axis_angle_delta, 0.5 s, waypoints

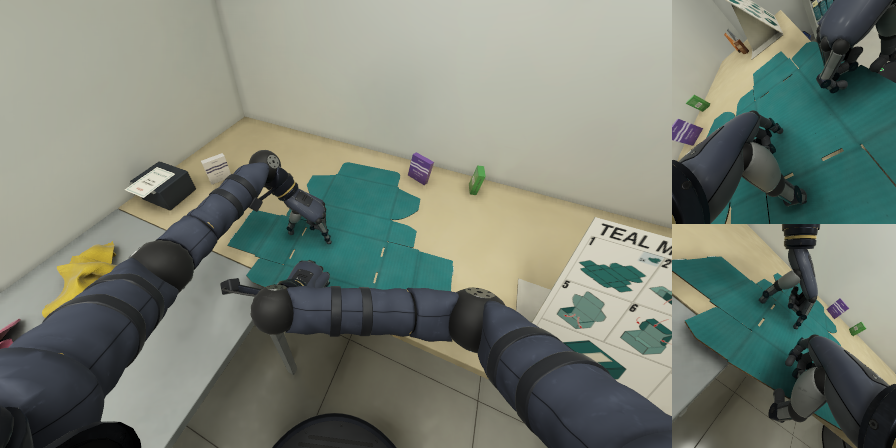R 423 110 13, 12 -2 -99, 97 -21 12, 24, tips 17 18 108, 17 71 108, 6 43 74, -10 40 66, -22 39 60. L 585 124 14, -5 -1 -100, 18 98 -2, 67, tips 14 11 122, 15 -97 126, 6 -44 74, -10 -40 66, -21 -39 60. Base. Head 6 49. Camera 122 8 604, 66 7 -75, 10 -99 0

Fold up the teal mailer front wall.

right position: 1.7 -0.6 4.7; rotation: -0.15 -0.18 -0.97 0.5; gripper: 1.5; thumb: 0.0 1.0 -0.5; index: 0.0 0.0 0.0; middle: 0.0 0.0 0.1; ring: 0.0 0.0 0.0; little: 0.0 0.0 0.0
left position: -0.3 0.3 -1.8; rotation: 0.73 0.65 0.19 1.6; gripper: 5.2; thumb: 0.7 -0.2 0.0; index: 0.2 0.5 0.1; middle: 0.0 0.0 0.0; ring: 0.0 0.0 0.0; little: 0.0 0.0 0.0
base: 0.0 0.0 0.0
head: -0.1 -0.2
